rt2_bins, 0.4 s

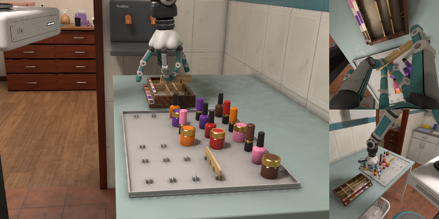R 491 256 126, 8 4 -100, 55 -84 1, 2, tips 0 -7 145, 91 -30 145, 6 8 148, -6 8 147, -89 -29 145. Base. Camera 569 -847 394, -7 94 -33, 100 9 3

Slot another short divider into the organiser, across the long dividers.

0 111 203 121 127 129 80 255 128 128 128 128 128 128 128 128 128 128 128 128 128 128 128 128 128 128
